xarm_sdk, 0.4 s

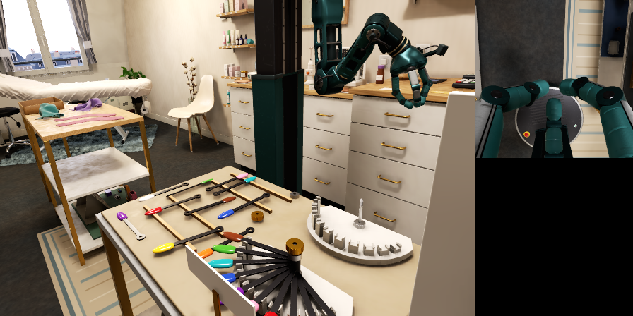R 400 -78 181, 33 -9 -94, -61 -78 -14, 15, tips 0 -15 152, 14 8 152, -14 8 152. Base. Camera 583 -1086 377, -62 70 -35, 76 64 -6
arm.set_servo_cartesian([400.4, -78.4, 181.2, -171.3, -18.1, -40.6])
arm.set_gripper_position(87)
arm.move_thumb(0.0, -15.4, 152.0)
arm.move_index(14.0, 8.1, 152.5)
arm.move_middle(-14.0, 8.1, 152.5)
base.move(0.0, 0.0, 0.0)

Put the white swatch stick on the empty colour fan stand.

arm.set_servo_cartesian([400.3, -79.4, 181.1, -171.3, -18.1, -40.6])
arm.move_thumb(0.0, -15.5, 151.8)
arm.move_index(14.0, 8.2, 152.1)
arm.move_middle(-14.0, 8.2, 152.1)
base.move(33.0, -3.6, -12.8)
